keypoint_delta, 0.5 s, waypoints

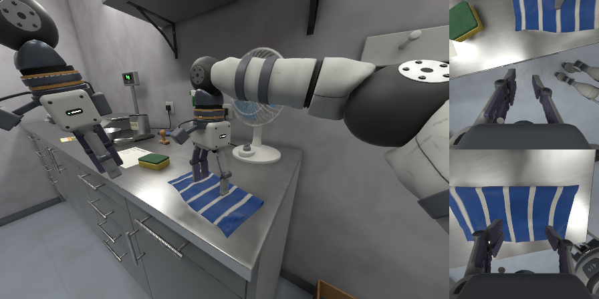R -32 198 318, 0 100 -1, 68 -1 -73, 79. L -237 137 281, 10 97 21, 69 8 -72, 31. Camera 1160, 0 34 94, 100 0 0

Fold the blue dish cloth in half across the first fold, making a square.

R492508523501500501501501501 L461476459501501497501502497
